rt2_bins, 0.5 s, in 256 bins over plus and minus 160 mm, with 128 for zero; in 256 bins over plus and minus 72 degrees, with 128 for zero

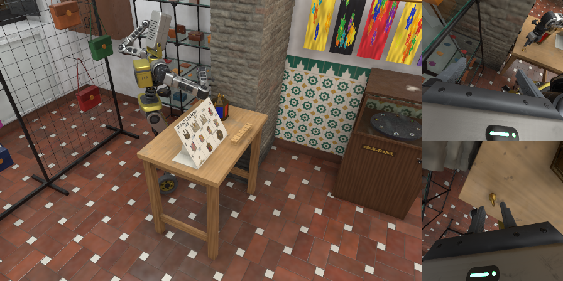R 370 -119 82, 0 0 -100, -3 -100 0, 34. L 205 335 406, 66 -41 -63, -58 -81 -9, 110. Base. Camera -317 -2187 1223, 28 76 -59, 94 -35 -1

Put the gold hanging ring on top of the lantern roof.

0 129 128 91 128 128 129 177 128 128 128 128 128 128 0 128 128 128
